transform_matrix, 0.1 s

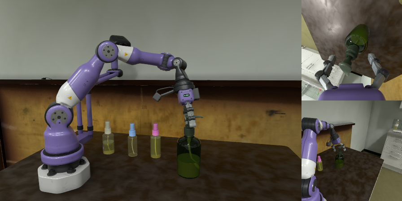R 374 127 154, 22 -27 -94, -18 93 -31, 82. Camera 406 -500 347, -25 95 -17, 97 25 -1
matrix: -0.960 -0.180 0.217 0.374 -0.236 0.934 -0.268 0.127 -0.154 -0.308 -0.939 0.154; gripper: 0.082

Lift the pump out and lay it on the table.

matrix: -0.937 0.227 0.264 0.371 0.132 0.933 -0.335 0.126 -0.322 -0.279 -0.905 0.152; gripper: 0.081
